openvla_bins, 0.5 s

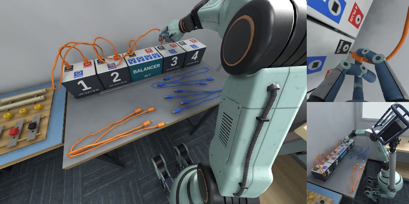R 55 -373 605, -56 -11 82, -20 -94 -26, 21, tips 0 28 102, 12 -2 148, -12 9 149. Base. Camera 448, 0 -59 -81

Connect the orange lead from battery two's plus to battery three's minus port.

126 128 135 123 121 131 11 128 128 128 128 128 128 128 128 128 128 128 128
